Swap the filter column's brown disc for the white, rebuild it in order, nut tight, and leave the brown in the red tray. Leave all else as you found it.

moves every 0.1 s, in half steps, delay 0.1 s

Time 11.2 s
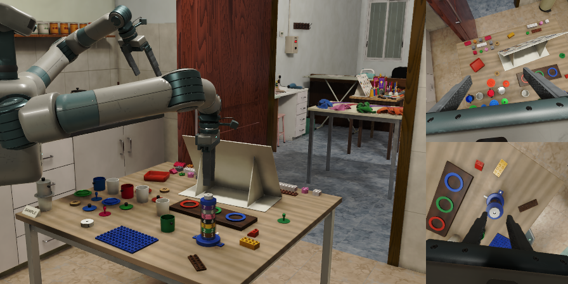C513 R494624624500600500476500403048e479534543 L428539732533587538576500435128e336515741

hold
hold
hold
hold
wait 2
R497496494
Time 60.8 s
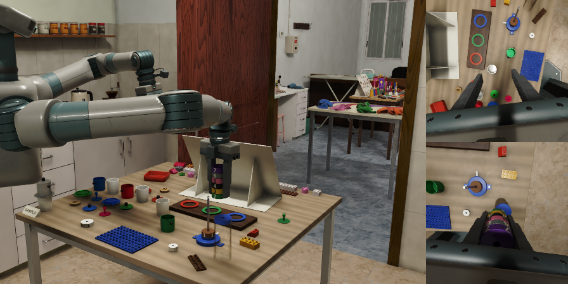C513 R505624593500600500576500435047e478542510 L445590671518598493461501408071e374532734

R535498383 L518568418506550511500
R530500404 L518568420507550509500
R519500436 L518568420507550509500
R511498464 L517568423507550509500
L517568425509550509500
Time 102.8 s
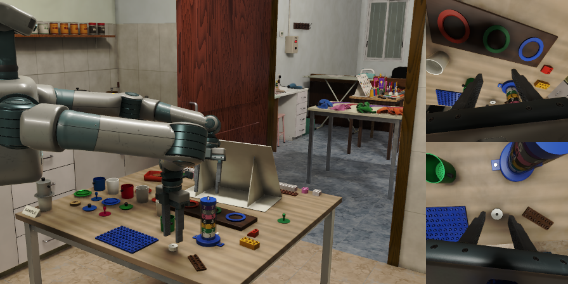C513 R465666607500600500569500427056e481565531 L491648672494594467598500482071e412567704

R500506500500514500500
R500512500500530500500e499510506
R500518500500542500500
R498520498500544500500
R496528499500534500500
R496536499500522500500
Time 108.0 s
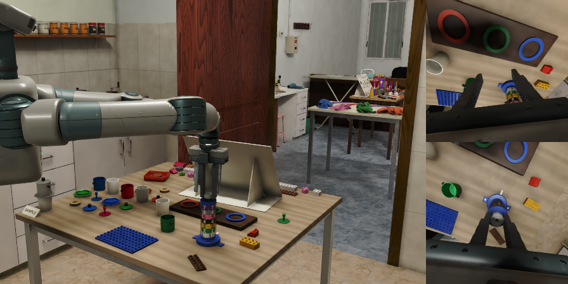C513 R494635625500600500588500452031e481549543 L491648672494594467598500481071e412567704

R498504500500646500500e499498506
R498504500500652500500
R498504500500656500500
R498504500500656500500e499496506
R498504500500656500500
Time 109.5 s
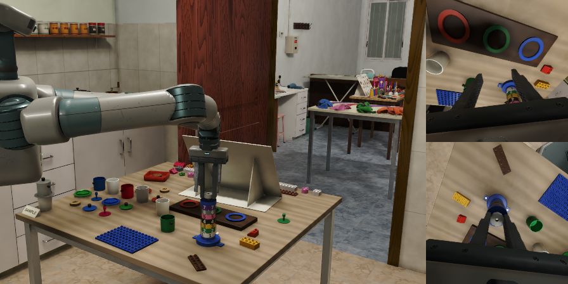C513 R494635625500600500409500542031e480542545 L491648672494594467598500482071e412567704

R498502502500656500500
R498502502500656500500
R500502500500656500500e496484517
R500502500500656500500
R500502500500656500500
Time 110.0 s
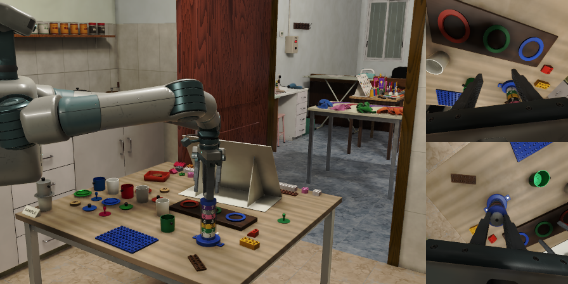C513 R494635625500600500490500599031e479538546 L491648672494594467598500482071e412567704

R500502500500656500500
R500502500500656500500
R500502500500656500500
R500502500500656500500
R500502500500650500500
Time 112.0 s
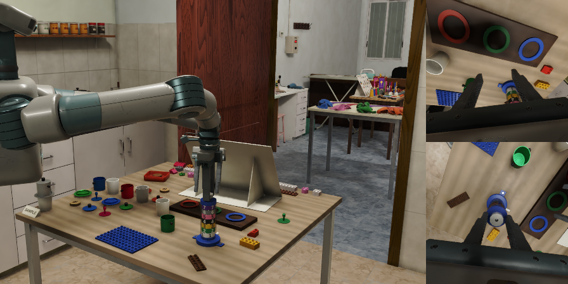C513 R494636625500600500504500600044e479538547 L491648672494594467598500482071e412567704

R498498498500346500500
R498498498500346500500
R498498498500346500500
R498498498502346500500e502516502
R498500500502346500500
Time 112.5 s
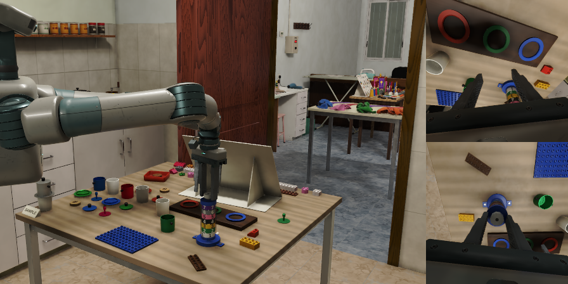C513 R494636625500600500416500555044e480542545 L491648672494594467598500482071e412567704

R498498500500346500500
R498498500500346500500
R498498498500346500500
R498498498500346500500
R498498498500344500500e502518500
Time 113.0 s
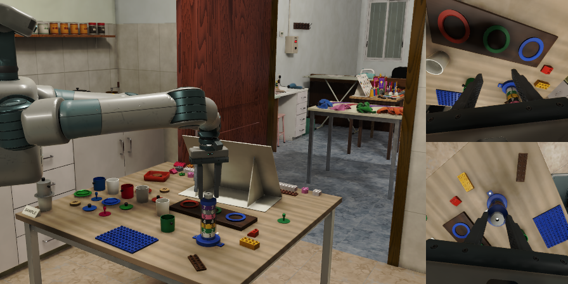C513 R494636625500600500410500456044e480545544 L491648672494594467598500482071e412567704

R498498498500344500500
R498496500500346500500
R498498498500346500500
R498498498500346500500e501514504
R498498498500346500500
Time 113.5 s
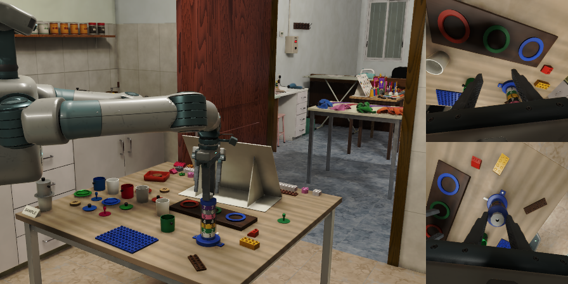C513 R494636625500600500493500400044e481547543 L491648672494594467598500482071e412567704

R498498498500346500500
R498498500500346500500
R498498500500344500500e499508506
R498498500500352500500
R498498500500390500500
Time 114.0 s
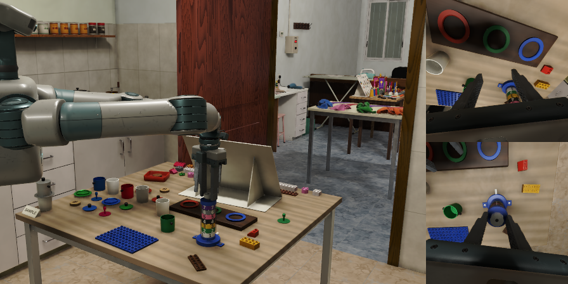C513 R495636625500600500582500442044e481549543 L491648672494594467598500482071e412568704

R498496500500442500460
R498496498500518500460
R498498498500582500460
R498498498500624500500
R498498498500644500500e500492510
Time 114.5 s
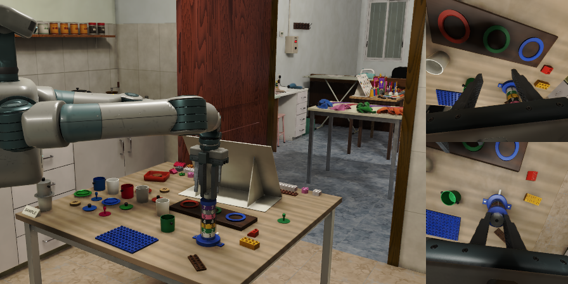C513 R495636625500600500577500436031e481549543 L491648672494594467598500482071e412568704

R498498498500652500500
R496498499500654500500
R496498499500654500500
R496498501500654500500
R496500501500656500500
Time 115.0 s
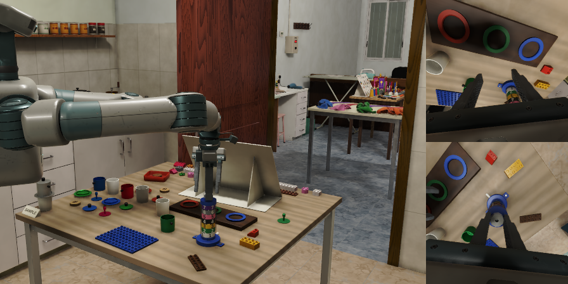C513 R495636625500600500485500401031e480547543 L491648672494594467598500481071e412567704

R496500501500656500500e498490514
R496500501500656500500
R496500503500654500500
R496500503500654500500
R496500503500654500500
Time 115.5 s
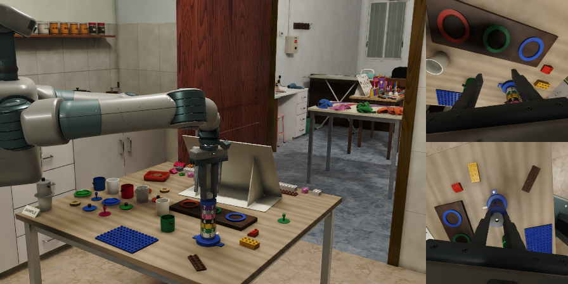C513 R494636624500600500407500463031e480544544 L491648671494594467598500481071e412568704

R498500502500656500500
R498500502500656502500
R498500502500656502500e498490514
R498500502500656502500
R500500502500656502500
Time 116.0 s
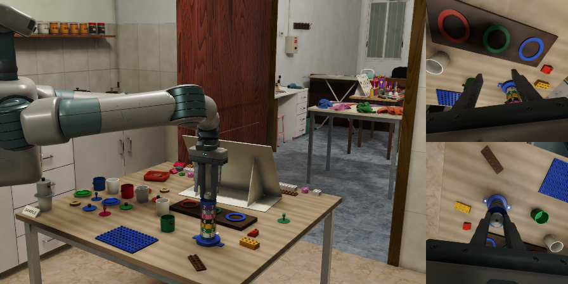C513 R494636624500600500421501561031e480541545 L491648672494594467598500482071e412567704

R500500502500656502500
R500500502502656500500
R500500502502656500500e498490512
R500500502502656500500
R500500502502654500500
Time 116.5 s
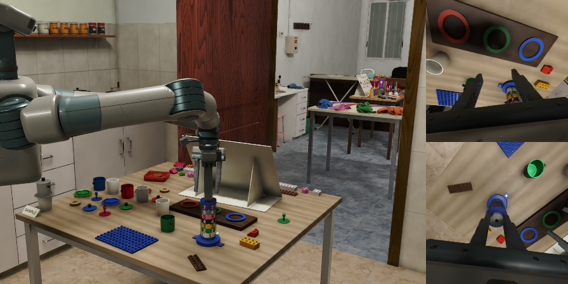C513 R494636625500600499513501599031e479538546 L491648672494594467598500482071e412567704

R502500500502654500500e496484515
R502500500502654500500
R502500500502656498500
R500500500500648498500
R500500498500610498500
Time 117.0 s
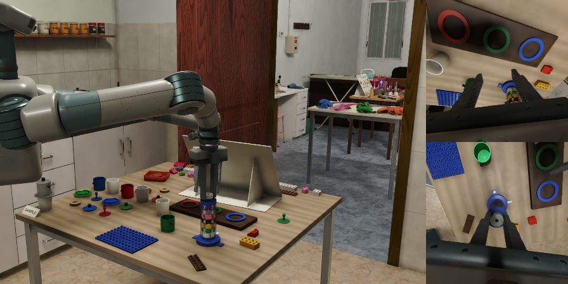C513 R494636625499600500592501540031e478534548 L491648672494594467598500482071e412567704

R500500498500564498500
hold
hold
hold
hold
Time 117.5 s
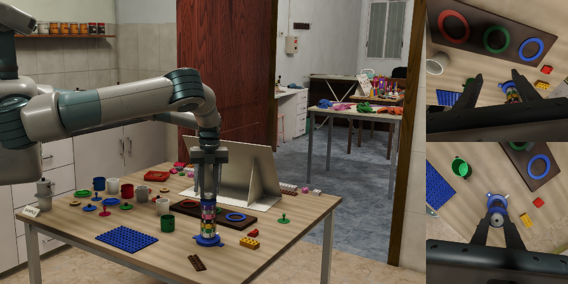C513 R494636625499600500599501513031e478533549 L491648672494594467598500482071e412567704

R500500498500454498513
R500500498500408498500
R500500498502370498500
R498498498502354500500e505524495
R498498498500348500500
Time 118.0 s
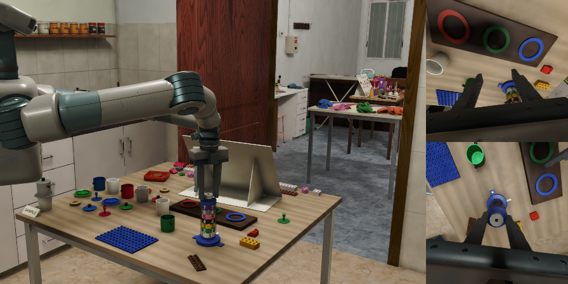C513 R495636625500600500577500563044e479536547 L491648672494594467598500482071e412567704

R496498499500346500500
R498498500500346500500
R498496500502346500500
R498498498500346500500
R498498498502344500500e503522495
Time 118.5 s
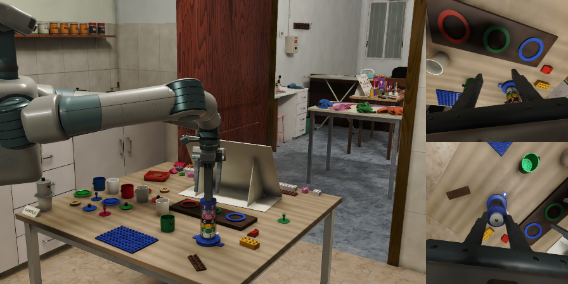C513 R494636625500600500485500599044e479540546 L491648672494594467598500482071e412567704

R498498498500344500500
R498498500500344500500
R498498500500346500500
R498498500502346500500
R498498498502346500500e502516500
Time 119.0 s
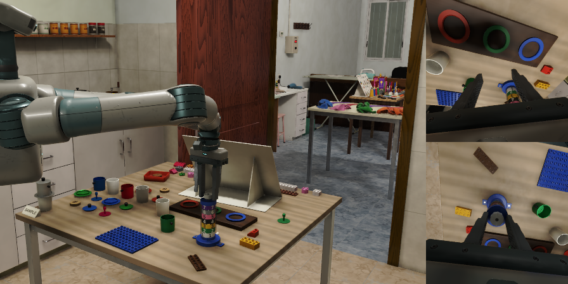C513 R494636625500600500407500537044e480543545 L491648672494594467598500482071e412567704

R498498498502344500500
R498498498500344500500
R498498498500346500500
R498498498500346500500
R498498498500346500500e501512504
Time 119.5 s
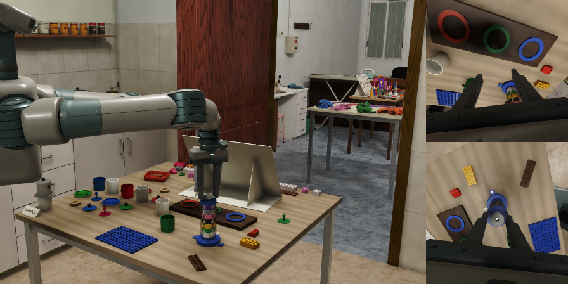C513 R494636625500600500421500439044e480546544 L491648672494594467598500482071e412567704

R498498500500344500500
R498498500500344500500
R498498500500346500500
R498498498500346500500
R498498498500346500500
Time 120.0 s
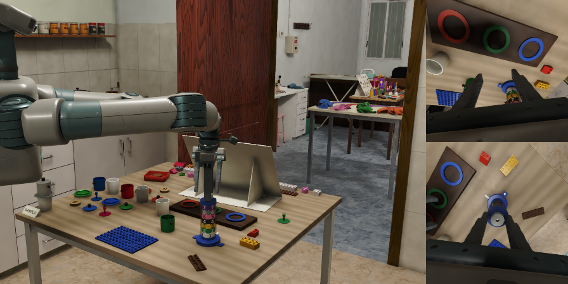C513 R494636625500600500513500401044e481548543 L491648672494594467598500482071e412567704

R498498498500344500500e500512502
R498496500500344500500
R498496500500352500500
R498498500500390500500
R498500498500442500460
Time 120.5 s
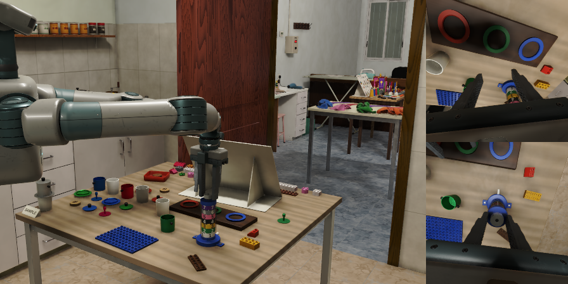C513 R494636625500600500590500456044e481549543 L491648672494594467598500482071e412567704

R498500498500518500460
R498498498500582500468e499494506
R498498498500624500500
R498498498500644500500
R498498498500652500500
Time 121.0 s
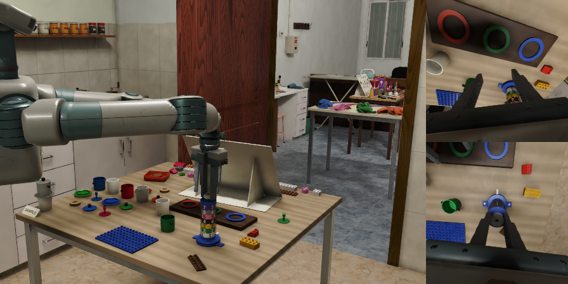C513 R495636625500600500563500422031e481548543 L491648672494594467598500482071e412567704

R496498499500654500500
R496498499500654500500e499494508
R496498501500654500500
R496498501500656500500
R496500501500656500500
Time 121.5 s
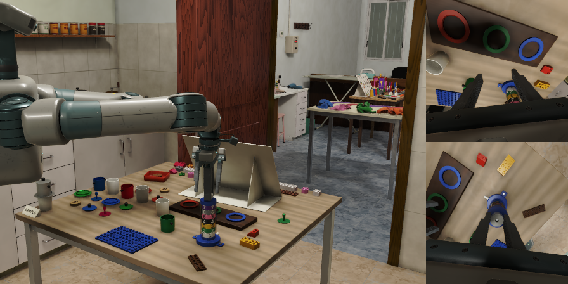C513 R495636625500600500465500406031e481547543 L491648672494594467598500482071e412567704

R496500501500656500500e498490514
R496500501500656500500
R496500503500654500500
R498500502500654500500
R498500502500654500500
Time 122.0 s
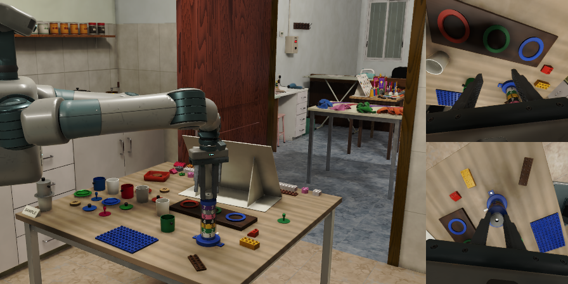C513 R494636624500600500401500483031e480544544 L491648671494594467598500482071e412567704

R498500502500656500500
R498500502500656500500e498492514
R498500502500656500500
R500500502500656500500
R500500502500656500500e496486517
